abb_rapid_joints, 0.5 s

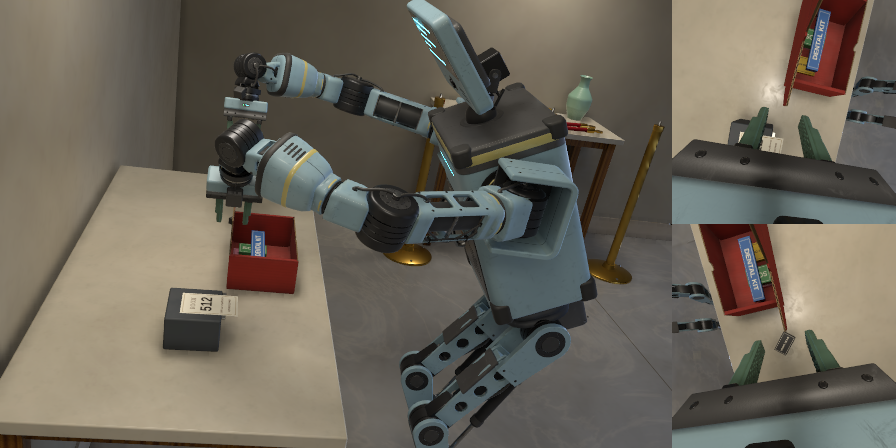R joints 123 23 -82 46 -76 95 -68, 665 -202 1044, -1 32 -95, 100 6 1, 57. L joints 117 33 -75 61 -77 91 -57, 644 215 1030, 3 -40 -92, -100 -7 0, 43. Torso joints 409. Base. Camera 558 1504 1627, -9 -91 -41, -99 3 15
T_ROB_R: MoveAbsJ [122.9,23.2,-82.0,45.8,-75.8,94.8,-68.2], vmax, fine, tool0;
T_ROB_R: g_MoveTo 57.5;
T_ROB_L: MoveAbsJ [117.1,32.9,-75.0,60.7,-77.0,90.8,-56.7], vmax, fine, tool0;
T_ROB_L: g_MoveTo 43.0;
Set_torso [408.6];
Set_base [0.0,0.0,0.0];

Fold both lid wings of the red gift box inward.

T_ROB_R: MoveAbsJ [119.2,23.8,-82.4,49.4,-77.1,90.5,-67.1], vmax, fine, tool0;
T_ROB_R: g_MoveTo 28.5;
T_ROB_L: MoveAbsJ [113.1,33.0,-75.4,64.2,-78.4,86.0,-56.0], vmax, fine, tool0;
T_ROB_L: g_MoveTo 28.0;
